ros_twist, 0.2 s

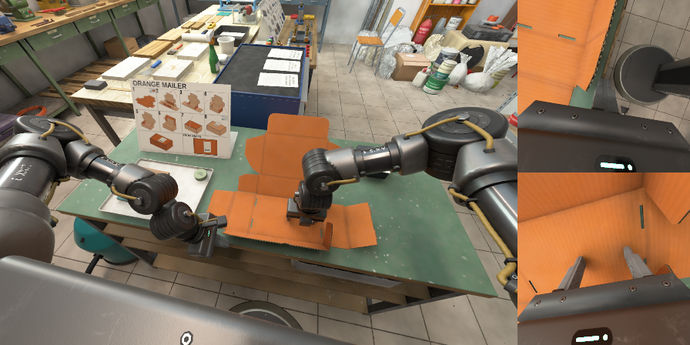R 456 -60 16, 18 1 -98, 5 -100 0, 70. L 320 167 23, 17 -43 -89, -98 -11 -13, 0. Base. Head 12 50. Camera 121 17 633, 63 13 -76, 21 -98 0

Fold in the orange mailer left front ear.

right_twist: {linear: {x: 0.000, y: 0.000, z: 0.000}, angular: {x: 0.00, y: 0.00, z: 0.00}}
right_gripper: {position: 0.070}
left_twist: {linear: {x: 0.000, y: 0.000, z: 0.000}, angular: {x: 0.00, y: 0.00, z: 0.00}}
left_gripper: {position: 0.000}
cmd_vel: {linear: {x: 0.000, y: 0.000}, angular: {z: 0.00}}
head: {pan: 0.00, tilt: 0.00}
